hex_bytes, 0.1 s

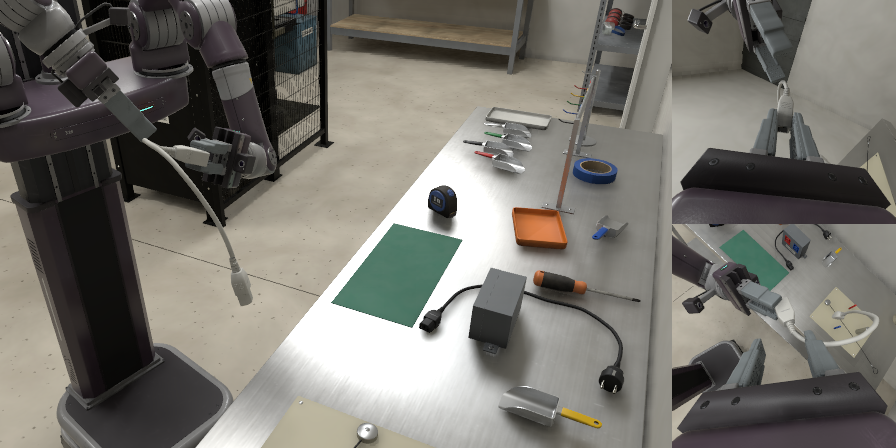R -290 340 844, 58 82 3, 41 -25 -88, 56. L -216 400 876, -28 -43 -86, -28 89 -36, 21. Base. Camera 1600, 0 51 86, 100 0 0

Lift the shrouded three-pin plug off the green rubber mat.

8048197F97F27F381A6778158278547C98AE868FFF800800800
